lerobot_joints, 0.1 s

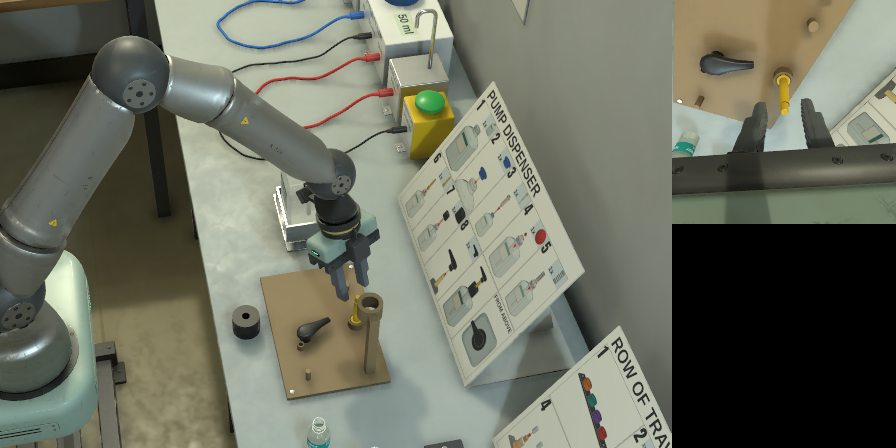R joints -22 32 -16 107 -10 36 76, 561 30 100, 14 -23 -96, 86 51 0, 34. Torso joints 505. Base. Camera 261 -1044 1529, 16 64 -75, 98 -21 3
{"j1.pos": -21.7, "j2.pos": 32.4, "j3.pos": -15.8, "j4.pos": 107.0, "j5.pos": -9.8, "j6.pos": 36.0, "j7.pos": 75.6, "grip.pos": 31, "t1.pos": 505.0, "forward.pos": 0.0, "left.pos": 0.0, "turn_left.pos": 0.0}

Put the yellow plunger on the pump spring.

{"j1.pos": -20.3, "j2.pos": 34.5, "j3.pos": -15.1, "j4.pos": 106.7, "j5.pos": -9.0, "j6.pos": 34.4, "j7.pos": 74.6, "grip.pos": 31, "t1.pos": 504.9, "forward.pos": 0.0, "left.pos": 0.0, "turn_left.pos": 0.0}
